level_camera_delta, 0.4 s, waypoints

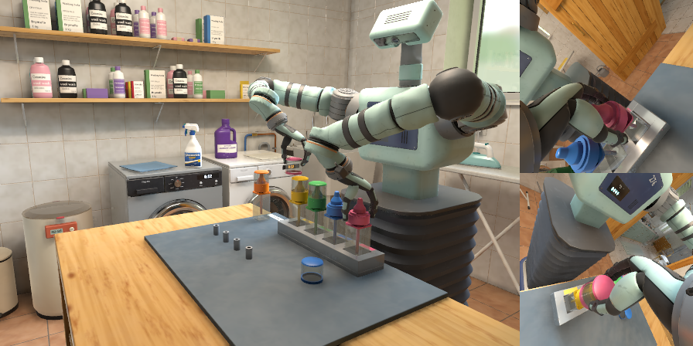R 106 186 1118, 0 100 0, 91 0 -41, 42, tips 13 11 104, 17 65 105, 4 66 105. L 242 279 883, 0 100 -1, -94 0 -35, 61, tips 13 -2 105, 18 -76 105, 3 -76 105. Base. Camera 1284, 0 19 98, 100 0 0

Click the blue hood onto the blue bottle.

R500500500500500500485t502522495i499486497m500492498 L502500500501400501499t500499500i500500500m500500500 B500500500
